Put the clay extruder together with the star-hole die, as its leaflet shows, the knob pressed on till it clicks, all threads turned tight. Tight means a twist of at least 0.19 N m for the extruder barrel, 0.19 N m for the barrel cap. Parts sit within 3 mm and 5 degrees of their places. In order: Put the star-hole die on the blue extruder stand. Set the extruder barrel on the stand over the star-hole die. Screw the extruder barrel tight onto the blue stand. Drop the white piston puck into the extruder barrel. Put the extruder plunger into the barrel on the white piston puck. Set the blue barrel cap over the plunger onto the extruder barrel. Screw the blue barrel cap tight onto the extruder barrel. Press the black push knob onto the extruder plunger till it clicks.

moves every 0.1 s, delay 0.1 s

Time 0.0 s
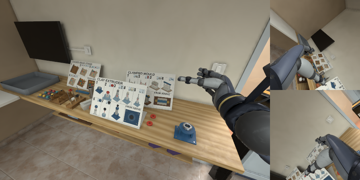C530 R548537337441499581581501559096t515488623i521606624m504606625r487607622l472604602e615586260 L364581321540493591591512461096t515512623i521394624m504394625r487393622l472396602e428640253 E521530

hold
R500498500 L500498500
R500494500e500494500 L500494500e500494500
R500488500e500488499 L500488500e501488500
R500483499e500483499 L500483499e501482500
R500479499e500479500 L500479499e500480500
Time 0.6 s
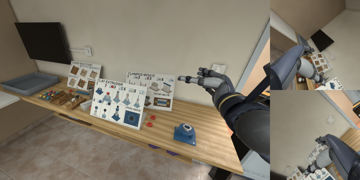C530 R548537337441499581581501559096t515488623i521606624m504606625r487607622l472604602e615587260 L364581321540493591591512461096t515512623i521394624m504394625r487393622l472396602e427641253 E521530

R500474500e499476502 L500474500e497478500
R500475500e499477502 L500475500e497478500
R500477500e500478501 L500477500e499479500
R500479500e500479500 L500479500e500480500
R501481500e500480499 L500481500e501480500
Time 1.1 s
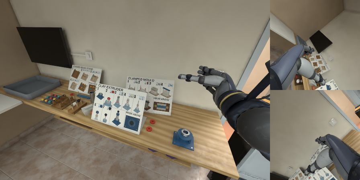C530 R548535337441499581581501559096t515488623i521606624m504606625r487607622l472604602e615586261 L364579321540493591591512461096t515512623i521394624m504394625r487393622l472396602e426641253 E521530

R500481500e500480499 L500481500e501480500
R500479500e500480500 L500479500e500480500
R500479500e500480500 L500479500e500480500
R500479500e500480500 L500480500e500480500
R500480499e500480500 L500480500e500480500
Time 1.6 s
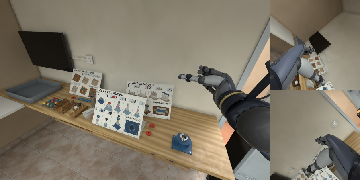C530 R548536337441499581581501559096t515488623i521606624m504606625r487607622l472604602e615586261 L364579321540493591591512461096t515512623i521394624m504394625r487393622l472396602e426641253 E521530

R500480499e500480500 L500480500e500480500
R500480500e500480500 L500480499e500480500
R500480500e500480499 L500480499e501480500
R500480500e500480499 L500480500e501479500
R500480500e500480499 L500480500e501479500
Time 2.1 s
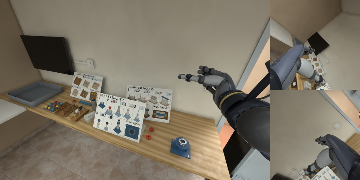C530 R548536337441499581581501559096t515488623i521606624m504606625r487607622l472604602e615586261 L364579321540493591591512461096t515512623i521394624m504394625r487393622l472396602e426641253 E521530

R500483500e501481498 L500483500e503480500
R500488500e501486497 L500488500e504483500
R501494500e501493498 L501494500e503491500
hold
L500499500
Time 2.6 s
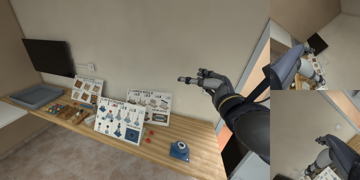C530 R549538337441499581581501559096t515488623i521606624m504606625r487607622l472604602e615587260 L364582321540493591591511461096t515512623i521394624m504394625r487393622l472396602e428640253 E521530

hold
hold
R499501499500500499500 L500500500499500501500
R495510500498498493500 L503504504496500505500
R490521501495495486500 L507508508493501510500
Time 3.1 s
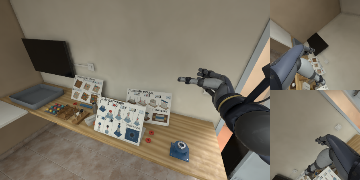C530 R548538337441500581581500559096t515488623i521606624m504606625r487607622l472604602e615586260 L364582321540495591591512461096t515512623i521394624m504394625r487393622l472396602e428640253 E521530

R487529501493494482500 L509512511490501513500
R485533501493493479500e507491495 L510514513487501515500
R484534500493492478500e508490495 L510516513487501517500
R485534498493491477500e506491496 L510517511487502517500
R485535496494489478500e505492496 L510519510487503517500
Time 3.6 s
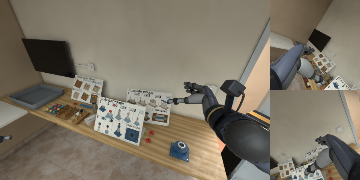C530 R540557337438533571568480570096t515488623i521606624m504606625r487607622l472604602e618584257 L369591327539525588585528455096t515512623i521394624m504394625r487393622l472396602e426639249 E521530

R485534495495489478500e504492498 L510519509487503517500
R485534494495489478500e503491500 L510520508488504517500
R485533493495488479500 L510521506488504517500
R486533492496486479500 L510522505488504517500
R486532490497485480500 L511521504488505517500
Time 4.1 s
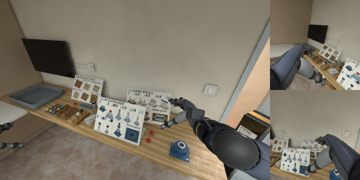C530 R532577333444564553539464585096t515488623i521606624m504606625r487607622l472604602e620579257 L375603331531557576569541441096t515512623i521394624m504394625r487393622l472396602e423638242 E521530

R487531489498485481500 L510521502488506517500
R487531488499485481500e501491502 L510522500488506517500
R487531487499484481500 L510523499489507517500
R487529487499483481500 L509523498489507516500
R487528486500483482500 L509523497489508516500
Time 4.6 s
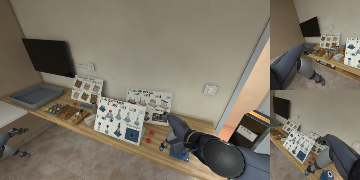C530 R525595326459584536497460591096t515488623i521606624m504606625r487607622l472604602e621576257 L380617331516580558547545424096t515512623i521394624m504394625r487393622l472396602e421636234 E521530

R487527485502482483500 L509524496489508516500
R488527484502481484500 L509524494489509516500
R488526484502481485500e499491505 L509523492489509516500
R488524483503480486500e495489507 L509522491490510516500
R488523482504480486500 L509522491490510515500
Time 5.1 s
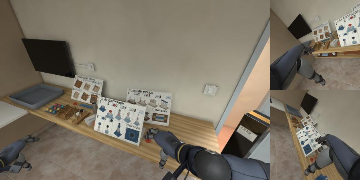C530 R518612317478593528450465579096t515488623i521606624m504606625r487607622l472604602e619571261 L384632327495593537517537409096t515512623i521394624m504394625r487393622l472396602e420633224 E521530

R488522483504481487500 L508521490490509514500e499495487
R489519485504482489500 L507518490492509512500e500495488
R491515488504485492500 L505514492494508510500
R494511490503489494500 L504510495495505507500
R497505494501494497500 L502505497497503504500
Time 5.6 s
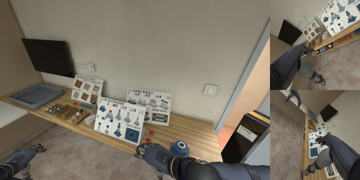C530 R513622309487595530423472557096t515488623i521606624m504606625r487607622l472604602e616569265 L387641322479595525496525403096t515512623i521394624m504394625r487393622l472396602e419630217 E521530

R499501498 L501502499
hold
R500500500500500500500
hold
R500500500 Lr500502500
Li501500500m501500500r500520501l501508504
Li502500500r501552487l503537506
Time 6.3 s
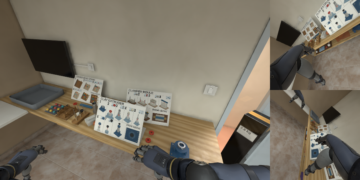C530 R513622309487595530421472555096t515488623i521606624m504606625r487607622l472604602e616568265 L387642322478594525494524403096t515512623i521394624m504394625r487393622l472396602e419630217 E521530

Lm502500500r502563458l507561486
Li502500500r502543447l507555457
Lr502516459l505528453
Lr501502485l501504471
Lr500500498l500500493
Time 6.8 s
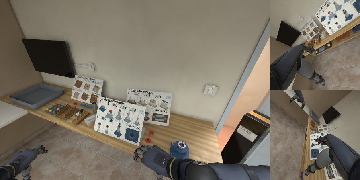C530 R513622309487595530421472555096t515488623i521606624m504606625r487607622l472604602e616568265 L387641322478594525494524403096t515512623i524395624m506394625r490460572l480462570e419630217 E521530

Lr500500498l500500498
Rr500499500 Lr500499497l500500498
Ri501500500m501500500r500480501l501492504 Lr500500498l500500498
Ri502500500m502500500r501448487l503463506 Lr500500499l500499499
Rr502437457l507439486 Lr500500499
Ri502500500r502457447l506445457
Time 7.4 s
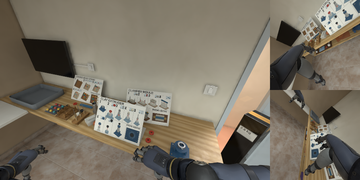C530 R513622309487595530421472555096t515488623i523605624m506606625r488555608l474567608e616568265 L387641322478594525494524403096t515512623i524395624m506394625r490460567l479461560e419630217 E521530

Rr502485460l505472453
Rr501498486l501496471
Rr500500498l500501491
Rr500500498l500501497
Rr500500498l500500498 B500500506
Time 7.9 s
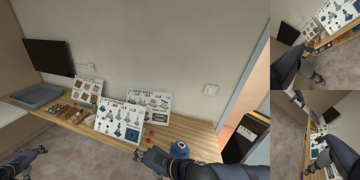C530 R513622309487595530421472555096t515488623i524605624m506606625r490540570l479539561e616568265 L387641322478594525494524403096t515512623i524395624m506394625r490460566l479461560e419630217 E521530

Rr500500498 B500500516
Rr500500498 B500500528
L498500499 B500500539
R498500500 B500500549
B500500557
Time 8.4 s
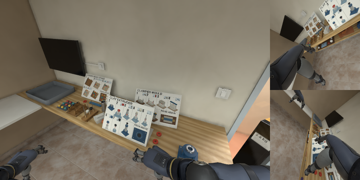C530 R513622309487595530421472555096t515488623i524605624m506606625r490540567l479539559e617568263 L387641321478594525494524403096t515512623i524395624m506394625r490460566l479461560e419629218 E521530

B500500564
L500500499 B500500570
L500500499500499500500 B500500574
B500500577
R499500500 B500500577
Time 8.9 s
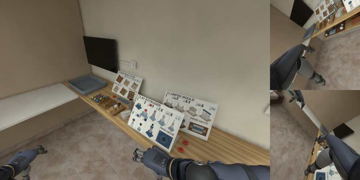C530 R513622309487595530421472555096t515488623i524605624m506606625r490540566l479539559e617568262 L387641321478594524495524403096t515512623i524395624m506394625r490460566l479461560e419629219 E521530

L499500500 B500500576
B500500573
B500500569
B500500563
B500500555
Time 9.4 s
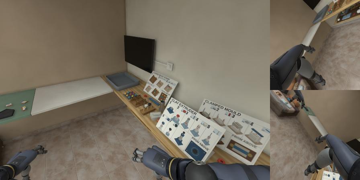C530 R512622309488595530421472555096t515488623i524605624m506606625r490540566l479539559e616568265 L387642321478594525495524403096t515512623i524395624m506394625r490460566l479461560e419629217 E521530

R501499500 L501499500 B500500546
B500500536
R502500500 B500500525
L502500501 B500500513
L502500501500501500500 B501500504
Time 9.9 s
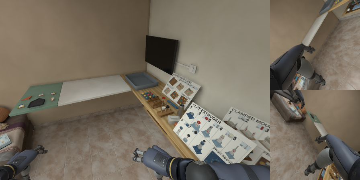C530 R513622309488595530421472555096t515488623i524605624m506606625r490540566l479539559e616568265 L387641321478594525495524403096t515512623i524395624m506394625r490460566l479461560e419629217 E521530

R501500499 B507500500
B515500499
B523500499
B530500500
B537500500
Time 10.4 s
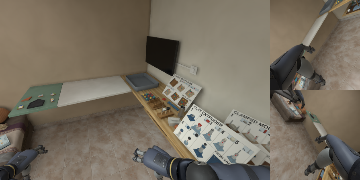C530 R513622309488595530421472555096t515488623i524605624m506606625r490540566l479539559e616568266 L387641322479594525494524403096t515512623i524395624m506394625r490460566l479461560e419629218 E521530

B544500500
B551500500
B556500500
B560500500
B564500500
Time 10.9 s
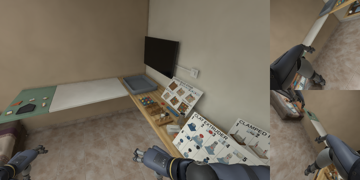C530 R513622309488595530421472555096t515488623i524605624m506606625r490540566l479539559e615568262 L387641322479594525494524403096t515512623i524395624m506394625r490460566l479461560e418629214 E521530

B567500500
B569500500
B570500500
B570500500
B569500500
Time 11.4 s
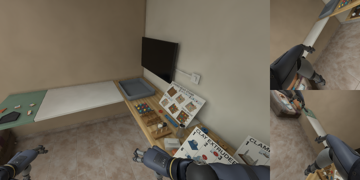C530 R513622309487595530421472555096t515488623i524605624m506606625r490540566l479539559e615568261 L387641322479595525494524403096t515512623i524395624m506394625r490460566l479461560e418629213 E521530

B567500500
B564500500
B560500500
B555500500
B550500500
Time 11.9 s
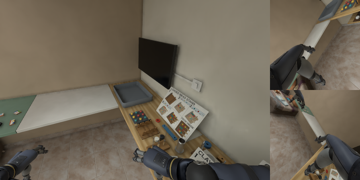C530 R513622308487595530421472555096t515488623i524605624m506606625r490540566l479539559e615568262 L387641321479595525494524403096t515512623i524395624m506394625r490460566l479461560e418629214 E521530

B544500500
B537500500
B530500500
B523500500
B515500500
